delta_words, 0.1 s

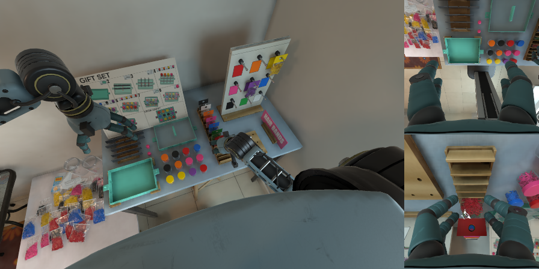R 87 657 331, -16 87 47, -95 0 -32, 43, tips 19 -31 131, 19 29 131, -19 32 132, -19 -32 131. L -264 410 225, 0 100 0, 95 0 32, 112, tips 19 66 131, 19 -66 131, -19 -66 131, -19 66 131. Base. Camera 722, 0 87 50, 100 0 0

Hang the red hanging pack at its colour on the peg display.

R right 2 up 32 away 2 open 2t500499500i500502500m500499499r500501500 L right 0 B500500500
